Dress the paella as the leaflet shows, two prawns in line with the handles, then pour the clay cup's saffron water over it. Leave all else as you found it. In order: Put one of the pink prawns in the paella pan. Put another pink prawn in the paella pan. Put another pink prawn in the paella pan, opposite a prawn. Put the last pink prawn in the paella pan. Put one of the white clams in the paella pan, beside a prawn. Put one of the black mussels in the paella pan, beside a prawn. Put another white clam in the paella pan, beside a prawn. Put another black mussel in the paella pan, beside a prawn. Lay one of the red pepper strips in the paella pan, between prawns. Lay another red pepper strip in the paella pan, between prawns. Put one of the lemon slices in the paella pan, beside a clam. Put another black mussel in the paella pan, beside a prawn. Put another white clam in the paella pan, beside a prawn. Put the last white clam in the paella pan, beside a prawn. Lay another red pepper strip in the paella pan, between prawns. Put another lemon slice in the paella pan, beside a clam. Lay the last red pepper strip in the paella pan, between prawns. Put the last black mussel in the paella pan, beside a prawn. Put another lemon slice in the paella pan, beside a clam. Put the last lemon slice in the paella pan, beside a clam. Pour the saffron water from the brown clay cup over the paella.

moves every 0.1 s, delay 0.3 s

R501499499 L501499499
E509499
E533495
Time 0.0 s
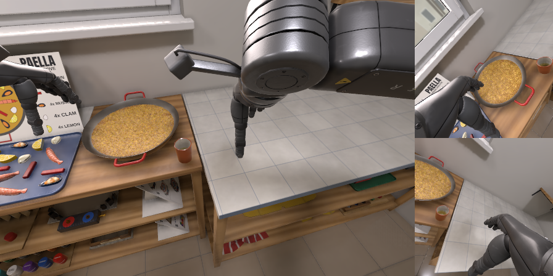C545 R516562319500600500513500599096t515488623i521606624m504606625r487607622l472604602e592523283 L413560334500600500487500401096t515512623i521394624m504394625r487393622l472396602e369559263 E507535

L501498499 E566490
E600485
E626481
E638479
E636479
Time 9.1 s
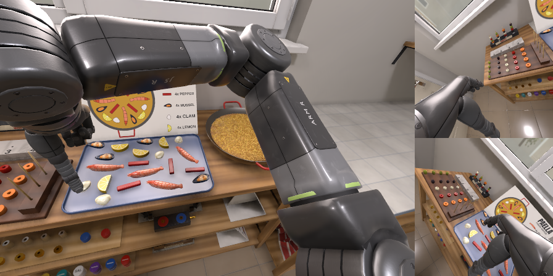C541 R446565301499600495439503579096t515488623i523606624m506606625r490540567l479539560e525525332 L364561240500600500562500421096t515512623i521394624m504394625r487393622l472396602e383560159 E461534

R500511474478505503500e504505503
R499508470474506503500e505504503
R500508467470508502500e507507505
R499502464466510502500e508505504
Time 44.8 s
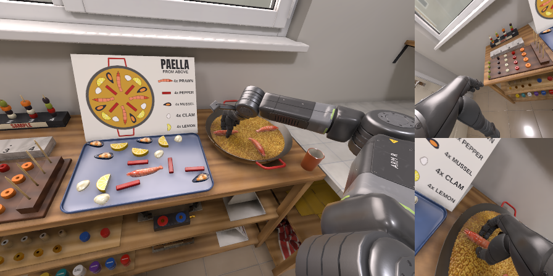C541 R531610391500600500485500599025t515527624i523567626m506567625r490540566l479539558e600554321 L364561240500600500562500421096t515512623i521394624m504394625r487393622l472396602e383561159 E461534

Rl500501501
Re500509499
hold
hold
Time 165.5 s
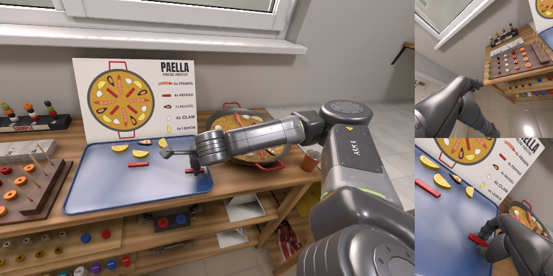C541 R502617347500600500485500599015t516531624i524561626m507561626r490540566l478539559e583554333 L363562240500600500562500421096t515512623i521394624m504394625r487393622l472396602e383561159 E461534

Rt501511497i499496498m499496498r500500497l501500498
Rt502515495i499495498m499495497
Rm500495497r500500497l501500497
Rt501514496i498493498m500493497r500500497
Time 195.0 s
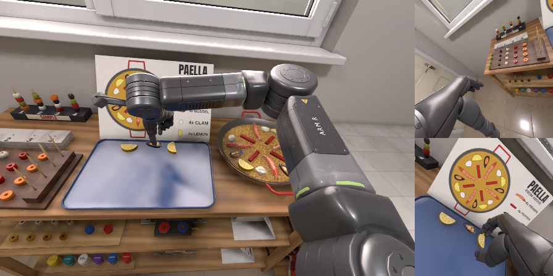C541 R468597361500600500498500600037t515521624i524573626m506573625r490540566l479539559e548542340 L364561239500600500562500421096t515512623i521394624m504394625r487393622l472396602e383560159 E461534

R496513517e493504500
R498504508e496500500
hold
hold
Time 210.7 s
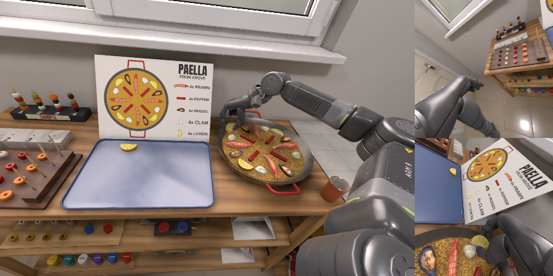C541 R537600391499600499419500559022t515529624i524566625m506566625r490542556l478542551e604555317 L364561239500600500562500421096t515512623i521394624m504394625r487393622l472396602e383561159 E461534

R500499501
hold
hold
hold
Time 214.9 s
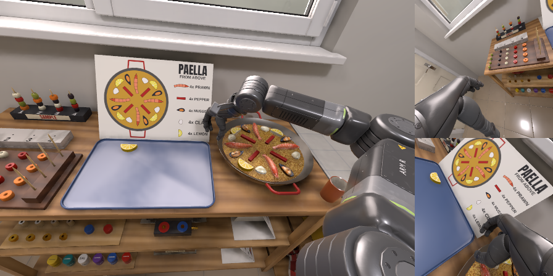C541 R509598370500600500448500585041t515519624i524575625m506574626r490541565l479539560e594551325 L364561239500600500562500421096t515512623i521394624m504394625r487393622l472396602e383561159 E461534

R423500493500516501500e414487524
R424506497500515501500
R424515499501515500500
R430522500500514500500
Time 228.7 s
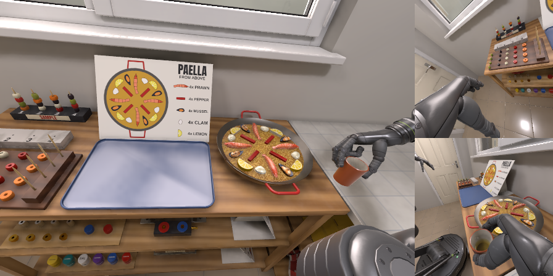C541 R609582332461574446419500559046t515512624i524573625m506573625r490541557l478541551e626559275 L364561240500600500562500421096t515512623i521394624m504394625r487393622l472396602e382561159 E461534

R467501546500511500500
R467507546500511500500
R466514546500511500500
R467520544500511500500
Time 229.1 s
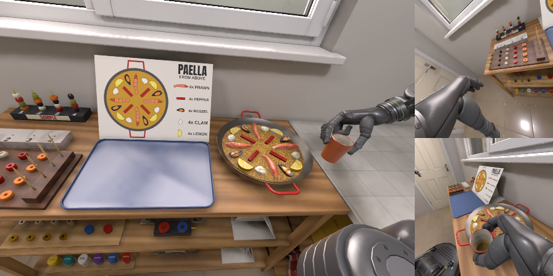C541 R598576347455574451427500568046t515512624i524573625m506573625r490543556l478542551e624557283 L364561240500600500562500421096t515512623i521394624m504394625r487393622l472396602e382561159 E461534

R467523544501511500500
R470521541501511500500
R474516536501510500500
R480509528501508499500
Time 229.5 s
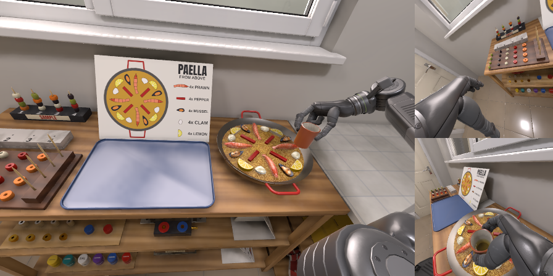C541 R587581362449574456436501577046t515512624i524573625m506573625r490543556l478542551e622557291 L364561240500600500562500421096t515512623i521394624m504394625r487393622l472396602e382561159 E461534

R486504518500505499500
R492501510
R496499504500501500500
R499499501501501500500
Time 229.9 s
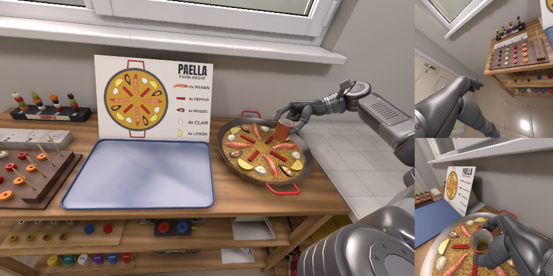C541 R576588378444574464446500584046t515512624i524573625m506573625r490543556l478542551e617556299 L364561239500600500562500421096t515512623i521394624m504394625r487393622l472396602e382561159 E461534

hold
hold
hold
hold
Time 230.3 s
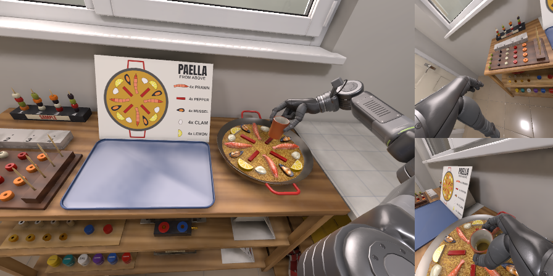C541 R575588380443574465448500585046t515512624i524573625m506573625r490543556l478542551e617556300 L364561239500600500562500421096t515512623i521394624m504394625r487393622l472396602e382561159 E461534

R500498498
hold
hold
hold
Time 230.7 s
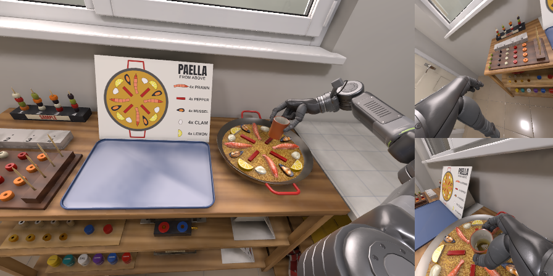C541 R575588380443575465448500585046t515512624i524573625m506573625r490543556l478542551e617556300 L364561240500600500562500421096t515512623i521394624m504394625r487393622l472396602e382561159 E461534

R499497500503500495500
R499497500507500490500
R499496499512500481500
R499496499516500474500e507500487
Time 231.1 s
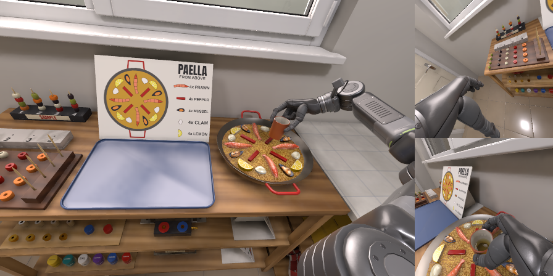C541 R575588379443575465448500585046t515512624i524573625m506573625r490543556l478542551e617556299 L364561240500600500562500421096t515512623i521394624m504394625r487393622l472396602e382561159 E461534

R498494498520500468500
R496494498522500466500
R495497497521500466500
R494499496520500468500
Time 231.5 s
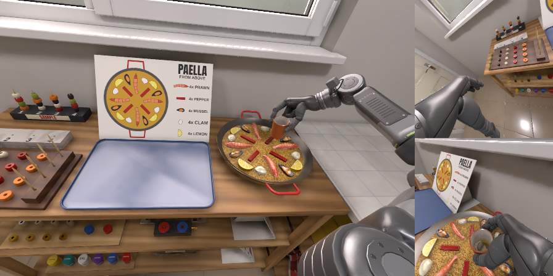C541 R576588380466592479448500585046t515512624i524573625m507573625r490543556l478542551e620556295 L364561240500600500562500421096t515512623i521394624m504394625r487393622l472396602e382561159 E461534

R493501496517500472500
R494502497514500477500
R495503498511499483500e501500498
R496502498508499488500
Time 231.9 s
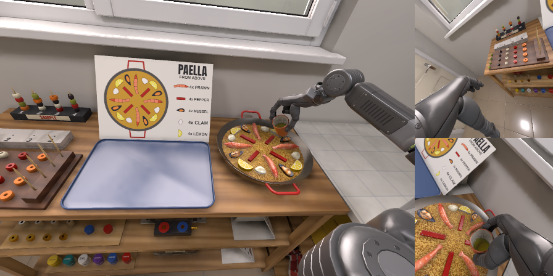C541 R576588380509599506448500585046t515512624i524573625m507573625r490543556l478542551e622553290 L364561240500600500562500421096t515512623i521394624m504394625r487393622l472396602e382561159 E461534

R497502498506500490500
R497502498506500490500
R497502498506500490500
R496500497506500490500
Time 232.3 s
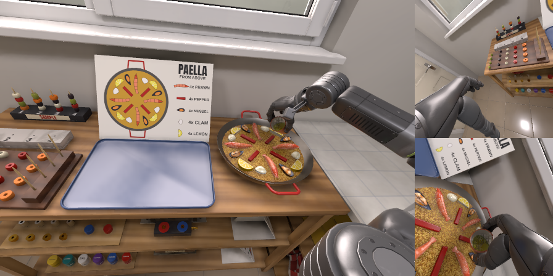C541 R575589379530593519448500585046t515512624i524573625m507573625r490543556l478542551e622552290 L364561239500600500562500421096t515512623i521394624m504394625r487393622l472396602e383561159 E461534

R496499497506500490500
R496499498506500490500
R497499498506500490500
R497499498506500489500
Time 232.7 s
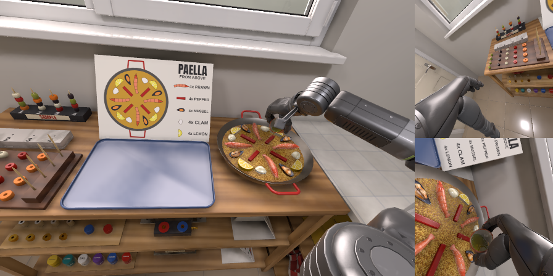C541 R574589379542587526448500585046t515512624i524573625m507573625r490543556l478542551e622552291 L364561239500600500562500421096t515512623i521394624m504394625r487393622l472396602e382561159 E461534

R496498498506500490500
R496498498507500490500
R496499497506500490500
R496499497506500490500
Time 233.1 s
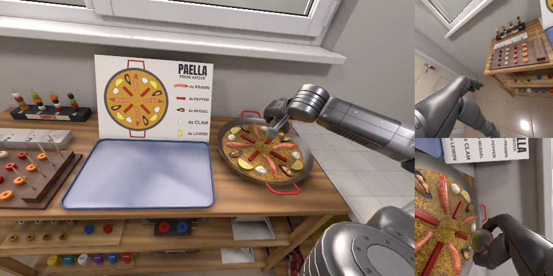C541 R574589378554578533448500585046t515512624i524573625m507573625r490543556l478542551e621551293 L364561239500600500562500421096t515512623i521394624m504394625r487393622l472396602e383561159 E461534

R496498498506500490500
R496498498507500490500
R496499497506500490500
R496499497506500490500
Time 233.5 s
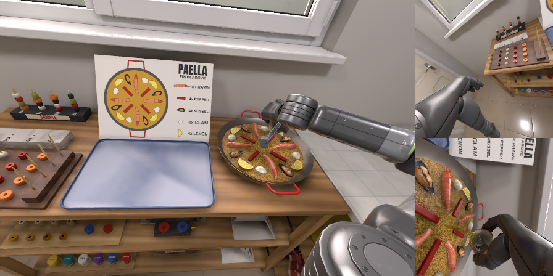C541 R572588378563567539448500585046t515512624i524573625m507573625r490543556l478542551e620551295 L364561239500600500562500421096t515512623i521394624m504394625r487393622l472396602e383561159 E461534

R497500498505500490500
R497499498505500491500
hold
R499499499
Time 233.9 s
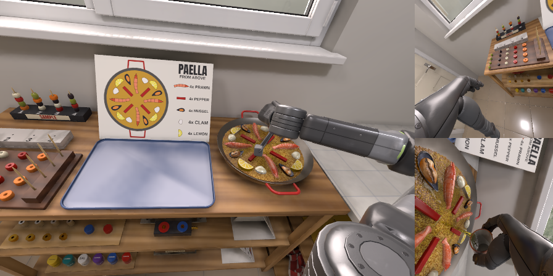C541 R571588377571555544448500585046t515512624i524573625m507573625r490543556l478542551e618551299 L364561239500600500562500421096t515512623i521394624m504394625r487393622l472396602e383561159 E461534

hold
hold
hold
hold
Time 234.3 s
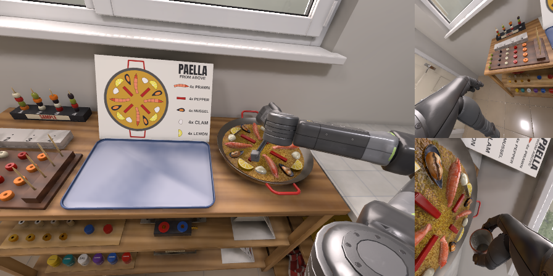C541 R571587377575549545448500585046t515512624i524573625m507573625r490543556l478542551e617551300 L364561239500600500562500421096t515512623i521394624m504394625r487393622l472396602e383561159 E461534

hold
R500499500
hold
hold
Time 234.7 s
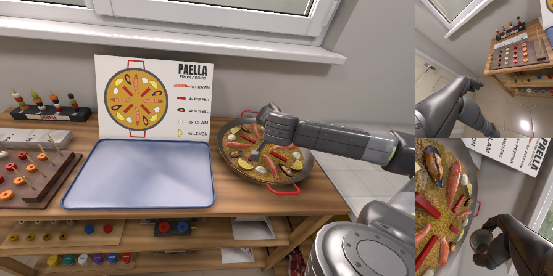C541 R571588377574549545448500585046t515512624i524573625m507573625r490543556l478542551e617551300 L364561239500600500562500421096t515512623i521394624m504394625r487393622l472396602e383561159 E461534

R500499500
hold
hold
hold
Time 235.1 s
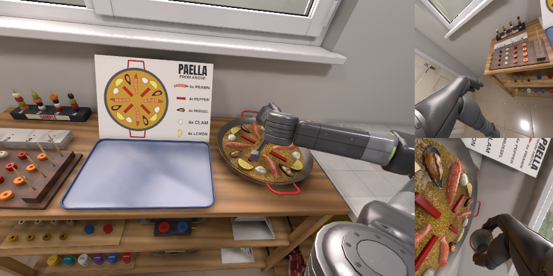C541 R571588377574549545448500585046t515512624i524573625m507573625r490543556l478542551e617551300 L364561239500600500562500421096t515512623i521394624m504394625r487393622l472396602e383561159 E461534

hold
hold
R502500502497500505500
R505500503493500512500
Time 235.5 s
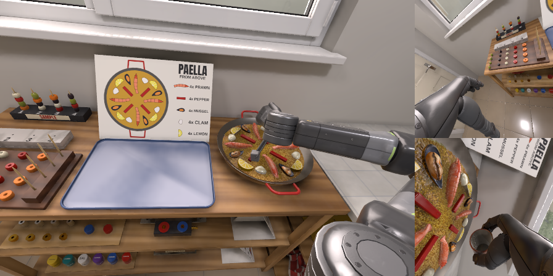C541 R571588377574549545448500585046t515512624i524573625m507573625r490543556l478542551e617551300 L364561239500600500562500421096t515512623i521394624m504394625r487393622l472396602e383561159 E461534

R510500505487501522500e511501480
R512500506482500530500
R513498507478500536500
R513495508476500539500
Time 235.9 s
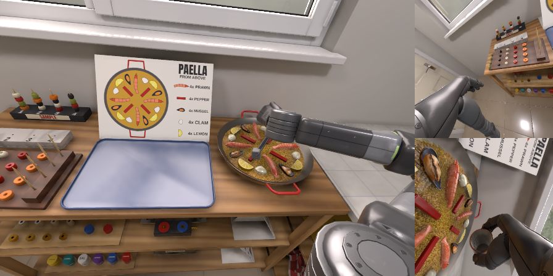C541 R572588378569559542448500585046t515512624i524573625m507573625r490543556l478542551e619551296 L364561239500600500562500421096t515512623i521394624m504394625r487393622l472396602e383560159 E461534

R511492507476500541500e503506493
R510490506476500541500e500509501
R510486500476499540500e498510506
R512481493475497539500
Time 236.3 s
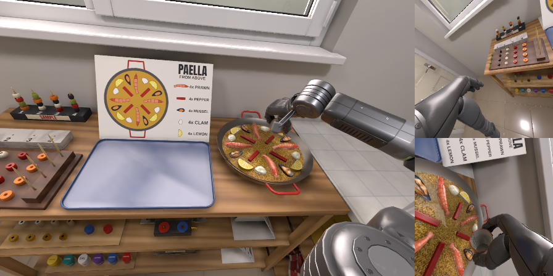C541 R576589380533593519448501585046t515512624i524573625m507573625r490543556l478542551e622552290 L364561240500600500562500421096t515512623i521394624m504394625r487393622l472396602e383561159 E461534

R519476481476495536500
R525472471478493533500
R532477459480490527500
R535488450483488521500
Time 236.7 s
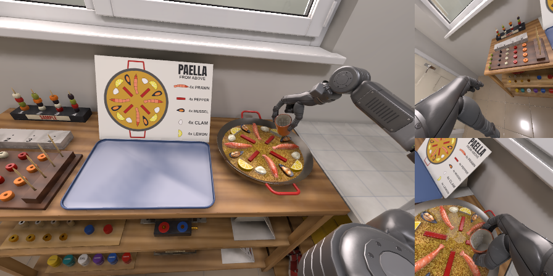C541 R578584378481597488446500584046t515512624i524573625m507573625r490543556l478542551e621555292 L364561240500600500562500421096t515512623i521394624m504394625r487393622l472396602e382561159 E461534

R538496445487486514500
R538500444491486509500e507508477
R537503443495486504500
R536508444497487501500
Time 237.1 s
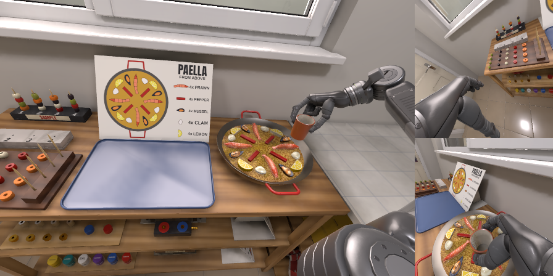C541 R589577361453580462436499577046t515512624i524573625m507573625r490543556l478542551e623557287 L364561240500600500562500421096t515512623i521394624m504394625r487393622l472396602e382561159 E461534

R531520450499488499500
R526533458499489499500
R518534470499492499500
R511527481499495499500
